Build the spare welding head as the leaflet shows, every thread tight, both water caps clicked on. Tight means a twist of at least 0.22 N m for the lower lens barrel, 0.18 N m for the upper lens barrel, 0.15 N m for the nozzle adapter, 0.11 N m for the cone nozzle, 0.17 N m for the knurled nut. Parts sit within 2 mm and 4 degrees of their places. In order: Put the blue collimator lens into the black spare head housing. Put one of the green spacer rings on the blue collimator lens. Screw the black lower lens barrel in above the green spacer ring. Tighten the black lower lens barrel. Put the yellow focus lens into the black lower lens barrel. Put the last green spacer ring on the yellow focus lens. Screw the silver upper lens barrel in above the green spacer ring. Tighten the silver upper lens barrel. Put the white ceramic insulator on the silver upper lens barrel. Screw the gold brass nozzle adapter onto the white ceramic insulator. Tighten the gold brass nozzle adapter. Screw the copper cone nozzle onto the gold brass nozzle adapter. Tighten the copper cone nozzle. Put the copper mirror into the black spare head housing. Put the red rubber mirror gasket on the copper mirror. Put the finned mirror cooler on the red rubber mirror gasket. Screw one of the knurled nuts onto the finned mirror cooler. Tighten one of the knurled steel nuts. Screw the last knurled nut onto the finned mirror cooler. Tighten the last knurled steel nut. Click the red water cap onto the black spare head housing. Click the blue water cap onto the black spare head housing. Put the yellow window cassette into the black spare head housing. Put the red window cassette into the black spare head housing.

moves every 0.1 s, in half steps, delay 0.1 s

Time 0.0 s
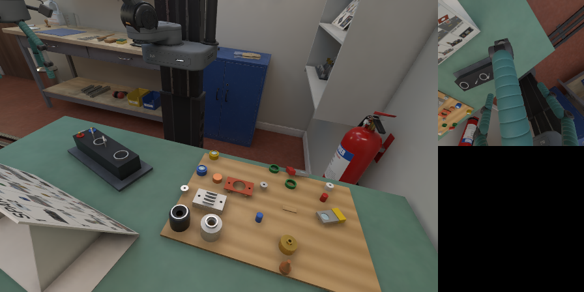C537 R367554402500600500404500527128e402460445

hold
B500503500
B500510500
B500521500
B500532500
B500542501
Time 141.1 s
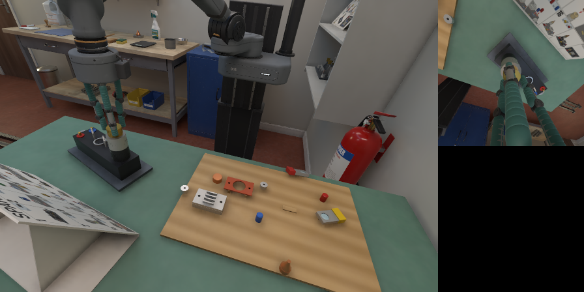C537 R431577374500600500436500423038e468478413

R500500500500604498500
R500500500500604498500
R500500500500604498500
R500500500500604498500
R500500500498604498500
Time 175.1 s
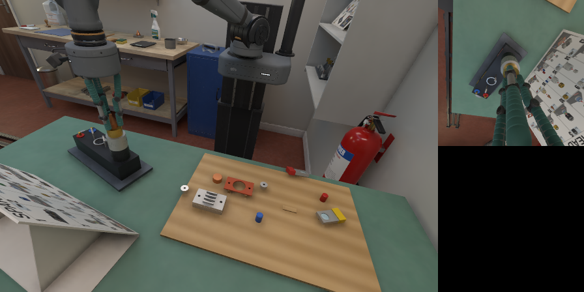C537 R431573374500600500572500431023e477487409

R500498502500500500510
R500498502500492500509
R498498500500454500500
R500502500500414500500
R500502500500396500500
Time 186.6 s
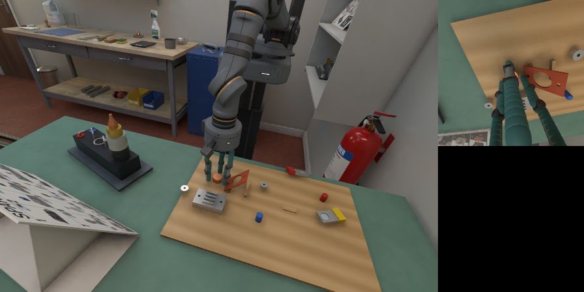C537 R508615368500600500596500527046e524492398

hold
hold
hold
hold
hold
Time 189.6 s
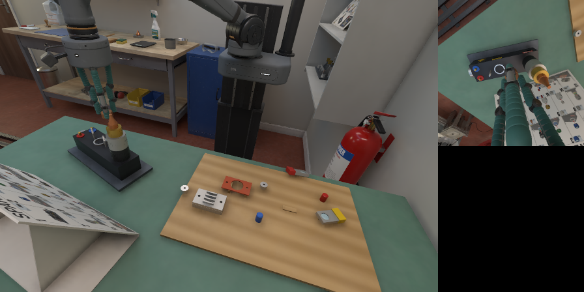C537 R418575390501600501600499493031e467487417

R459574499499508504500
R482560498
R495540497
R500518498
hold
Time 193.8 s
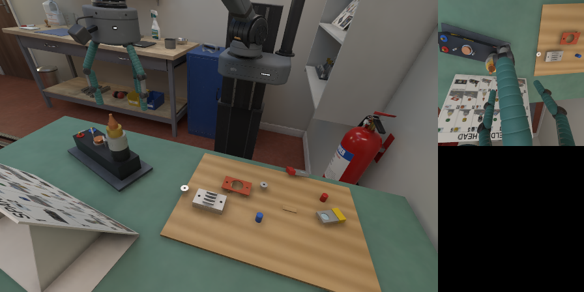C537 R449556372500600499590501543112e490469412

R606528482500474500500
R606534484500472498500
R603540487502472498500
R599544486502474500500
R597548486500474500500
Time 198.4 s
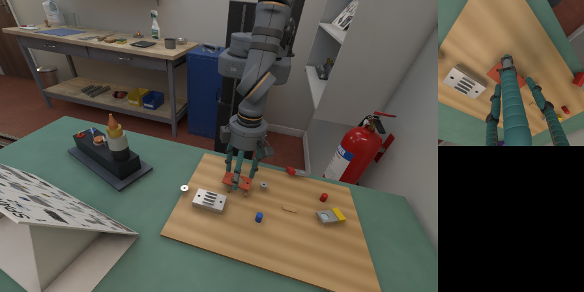C537 R524609366500600500531500595074e533485393

R444442562502506500500
R424448557502508500500
R411454551502508498500
R406462547502506498500
R403466543502506500500
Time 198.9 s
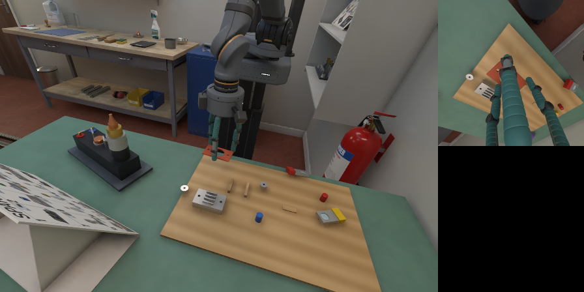C537 R505594381500600499537501593073e523471406

R402468538502508500500
R398472536502508500500
R397474533502508500500
R397478531500508500500
R395478531500508500500
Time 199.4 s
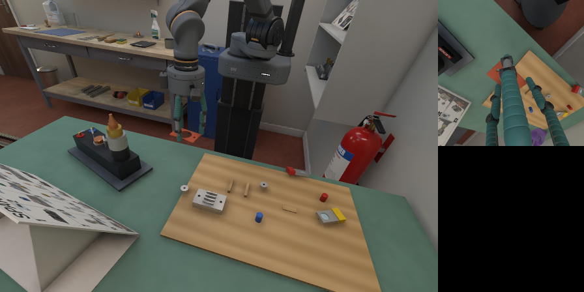C537 R478586391500600500543500590073e507466415

R396482527500506502500
R395484523502506502500
R393486522502508500500
R392488518500508500500
R390492515500508502500
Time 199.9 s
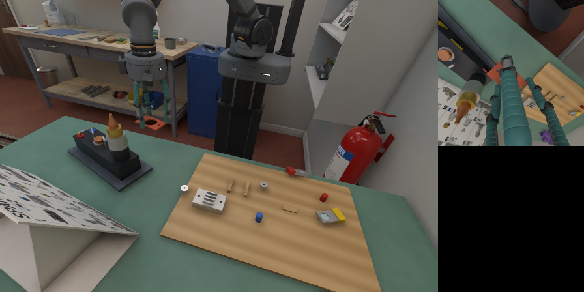C537 R450582397501600501549499587073e489468420

R389496511500508502500
R390502505498506502500
R392508497498506502500
R399516487500506502500
R415524476500506502500
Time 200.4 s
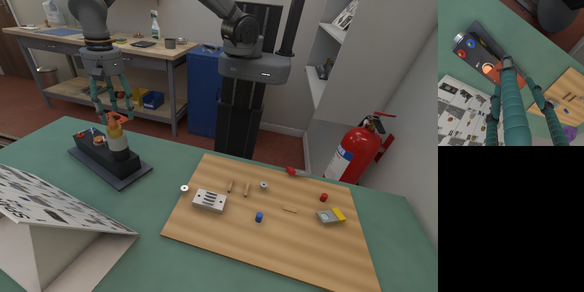C537 R421582398501600501555499584073e468478422

R443528471498504502500
R473524474498502502500
R491512484
hold
hold
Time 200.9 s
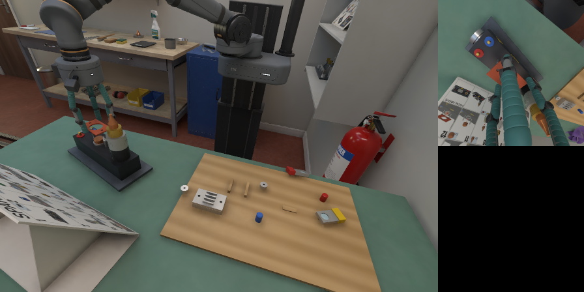C537 R410587393501600501557499582073e456490419

R500500498
R500502498
R498510500
R498518502
R498520502
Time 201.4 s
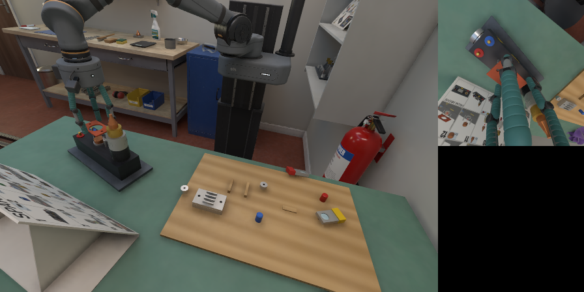C537 R410589393500600500557500582073e456490419

R498518500500500502500
R500514498
R500510498
R500506500
hold
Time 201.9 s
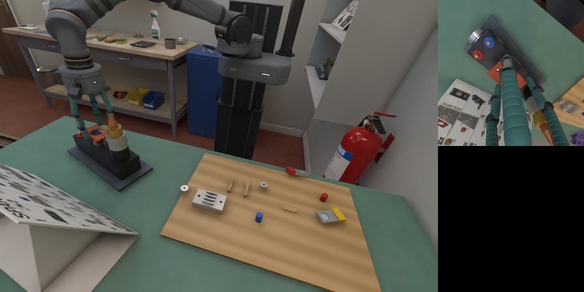C537 R410593392499600500557500582074e456493419

hold
hold
R500510500
R500522500
R500528500
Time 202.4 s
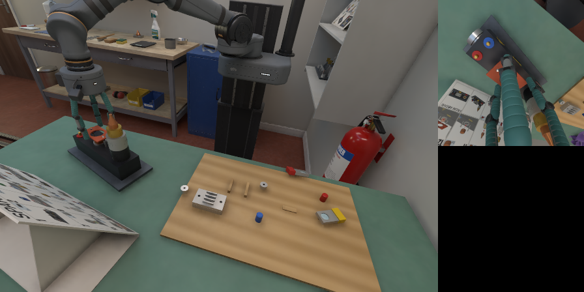C537 R410594393500600500557500582075e456493419

R498528500
R500526500
R500524500
R500518500
R498512500
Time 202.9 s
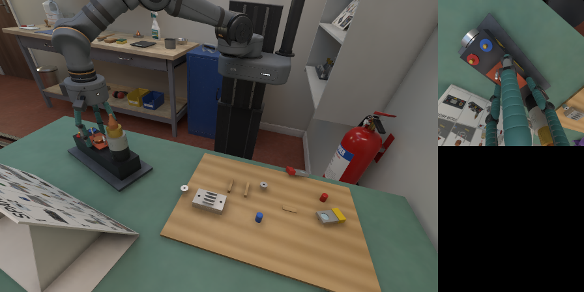C537 R410602393500600500557500582076e454498418

hold
R500504500
hold
hold
R500504500500500500513
hold
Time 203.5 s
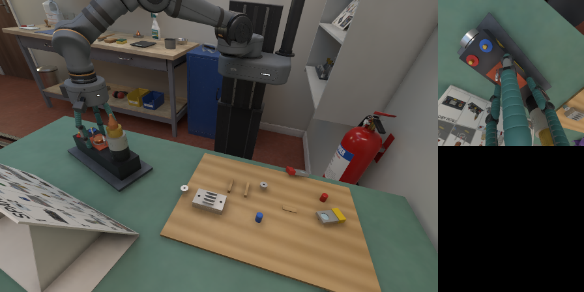C537 R409602393500600500557500582076e454499418

hold
hold
hold
hold
hold
hold
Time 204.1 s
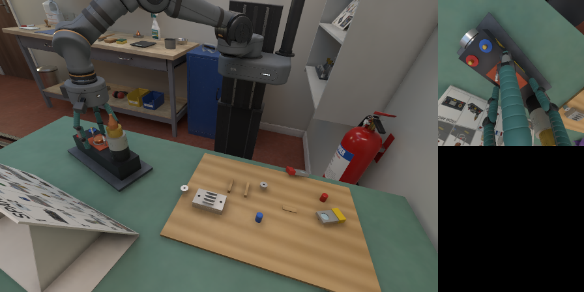C537 R409602393500600500557500582089e454499418

R500480500
R500456500
R500434500
R502422498500500500523
R509408496500498500500
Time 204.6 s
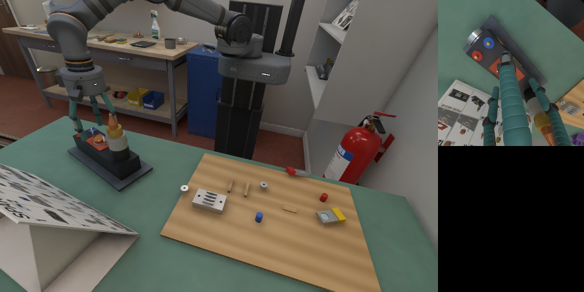C537 R410592393499600500557501582089e456493419

R518398492500494498500
R536400483502492498500
R554408475502492498500
R575430463500492498500e565456485
R589450456500492498500
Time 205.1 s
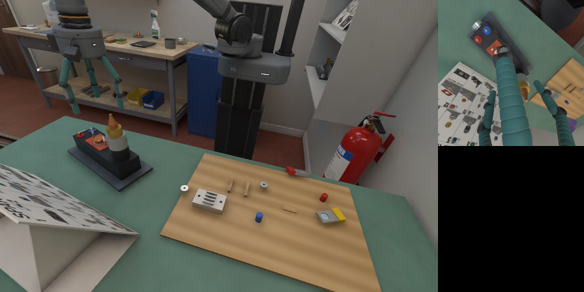C537 R419567388499600499552501585112e465478420

R600470452502492498500
R600490452502492498500
R599506449500492498500
R599516449500492498500
R600524452502492500500
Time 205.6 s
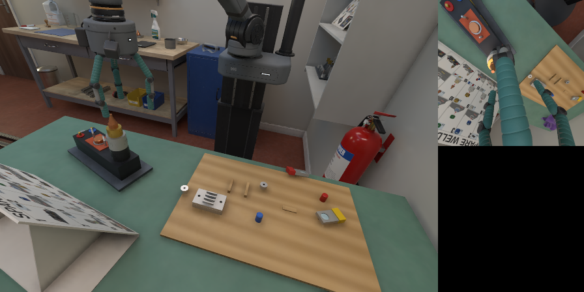C537 R445562375500600499546501589112e485470414

R600532452500492500500
R598538453500492498500
R591544456500492498500
R590550454500492500500
R589554456500492500500
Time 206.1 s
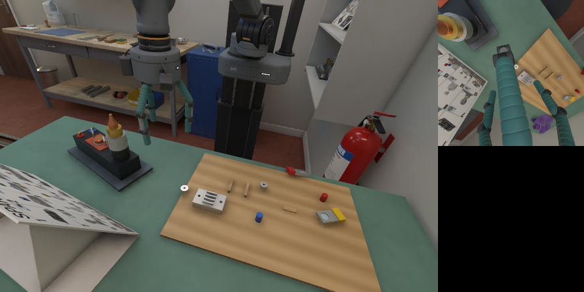C537 R471572363500600500539500592112e500470406

R587558457498492500500
R582564460498492500500
R578570461500492500500
R573576462500492500500
R562582468498492500500
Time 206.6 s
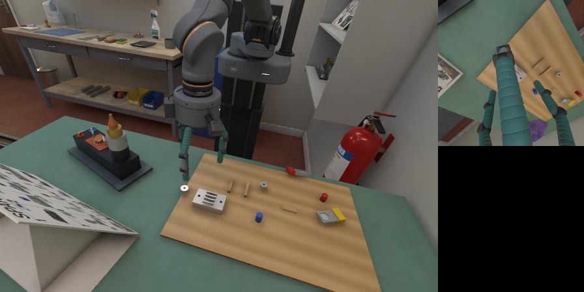C537 R494590352500600501532499595112e512478395

R550582476498492500500
R532568484
R512548492
R503526497
hold
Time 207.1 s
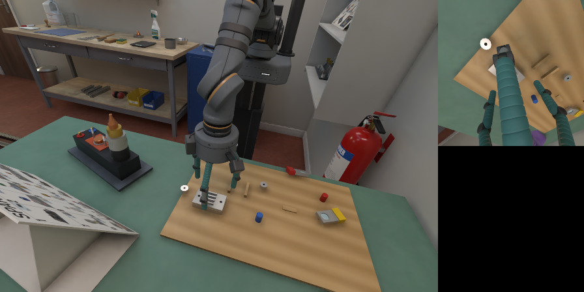C537 R503608348500600501528499596112e517491386

hold
hold
R500508500508498502479
R498516500515498505500
R498528500513498505500
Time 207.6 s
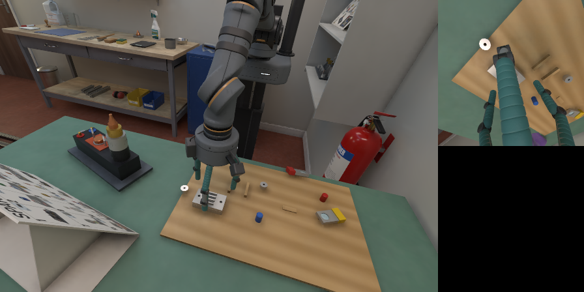C537 R503609348499600504527496596108e517493385

R498536502
R499532504502500500500
R500520502
R500510500
hold
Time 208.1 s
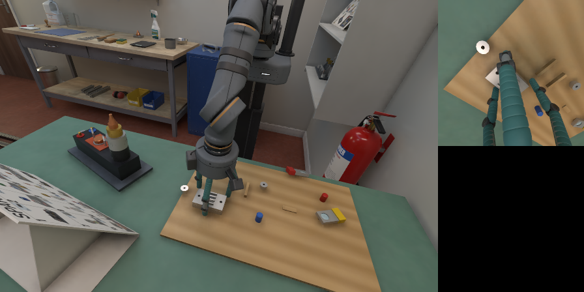C537 R503616348497600509527492596091e517501381

hold
R500498500500500500478
hold
R500500500
hold
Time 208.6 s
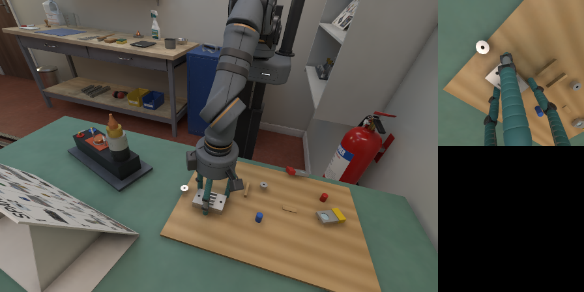C537 R503616348497600509527492596079e518501381

hold
hold
hold
hold
hold
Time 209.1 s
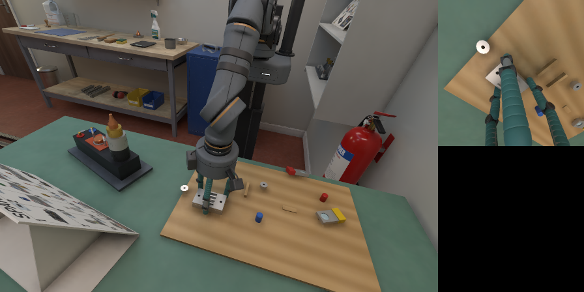C537 R503616348497600508527493596077e518501381

hold
R500482500
R498462502
R483442513498502500504
R469432532498504502500
R451434549498508500500
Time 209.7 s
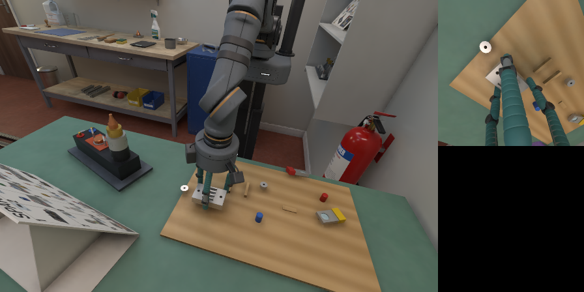C537 R502609349497600508528493596076e517495384

R440440561500508500500
R432450567500508500500
R428456569500508500500
R428462569500510500500
R424464568498510500500
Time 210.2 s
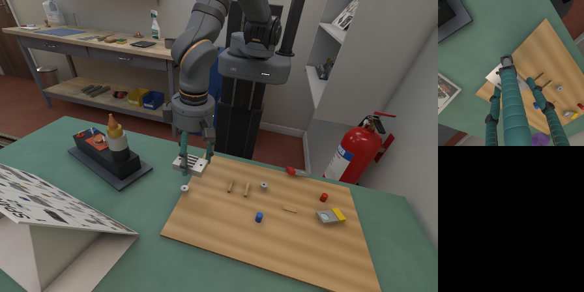C537 R486594365498600506534495594076e508479396

R422466567498508500500
R422470567500508500500
R420472567500508500500
R419474564498508500500
R417478562498510500500
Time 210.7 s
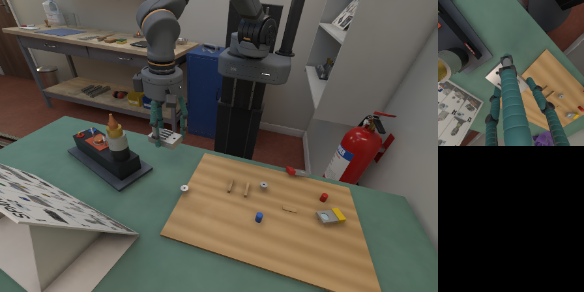C537 R465586383498600504542497591076e496471410

R414480559498510500500
R413482555498508500500
R408484550498508502500
R403490543498508502500
R401496532498508500500
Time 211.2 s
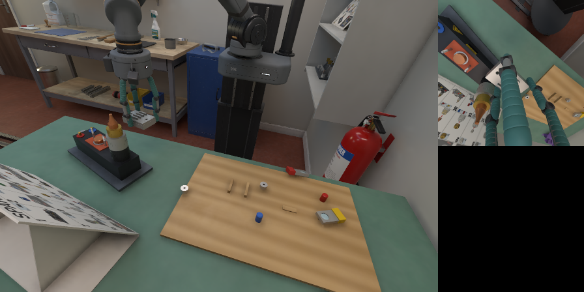C537 R441581398500600502549498587076e481470421

R399504513498508500500
R401512493498508502500
R418518472498508502500
R437522458497506503500
R462518457497504503500
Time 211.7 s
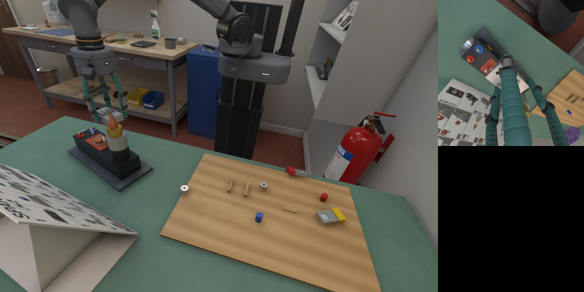C537 R415583400501600502556498583076e461481423

R480512467
R492504482
hold
hold
hold
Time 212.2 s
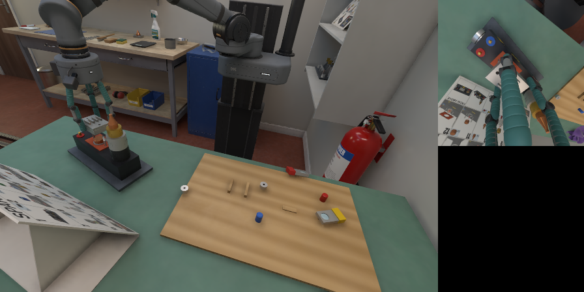C537 R410586393500600501557500582076e456489420

R500510500503500503500
R498520500505500505500
R500522500503500503500
R500516500
R500512502
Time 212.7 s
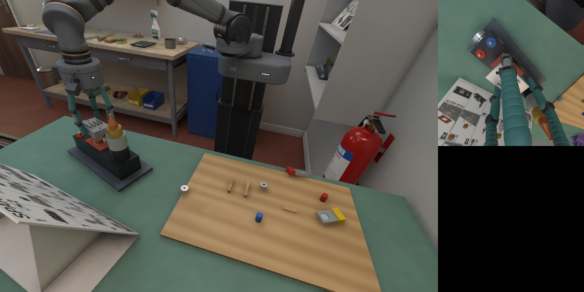C537 R409589393498600503557499582076e457490418

R500508500
R500504500
hold
hold
R500508500
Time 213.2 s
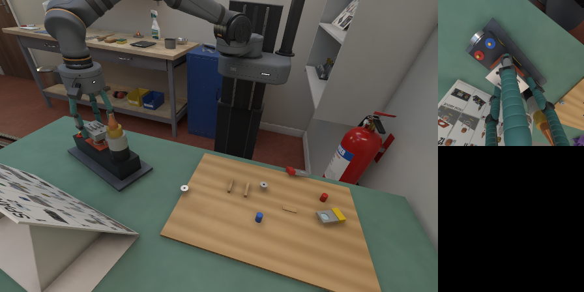C537 R409592393498600503557499582076e456492418

R500518500
R500524500
R500524500
R500522500
R500520500
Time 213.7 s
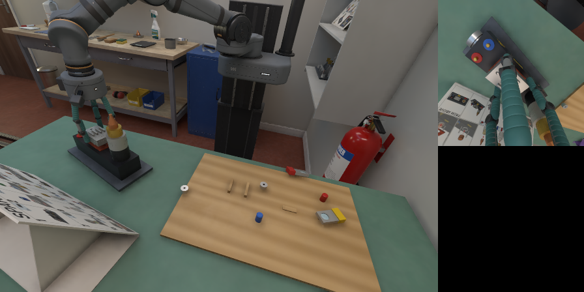C537 R409597393498600503557499582076e455495417

R500514500
R500510500
hold
R500504500500500500500
hold
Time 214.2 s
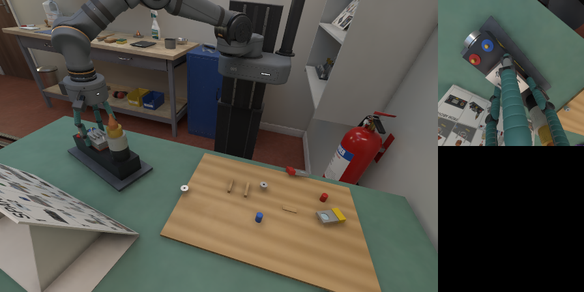C537 R409600393497600503557499582076e455497417

hold
R500504500498500500512
hold
hold
R500500500
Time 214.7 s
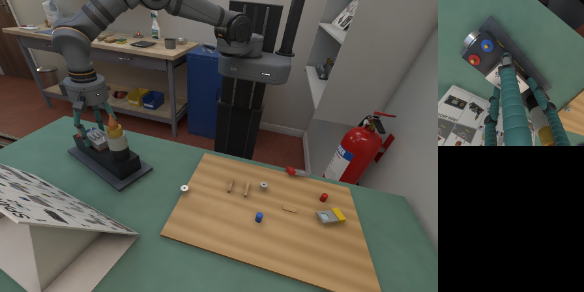C537 R409600393497600503557499582085e455497417

hold
hold
hold
hold
R500480500
R502460500
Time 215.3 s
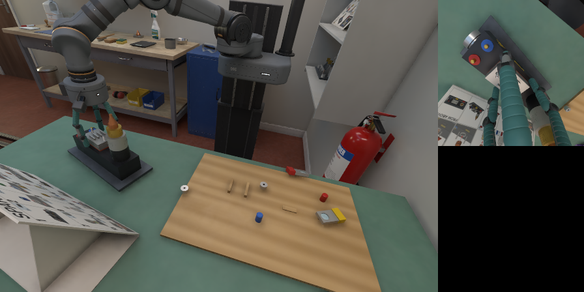C537 R409600393498600503557499582089e455497417

R506446511
R515442526502500500468
R536448544500498498500e540444525
R562456554500496498500e555432528
R584466547500496498500e566430524
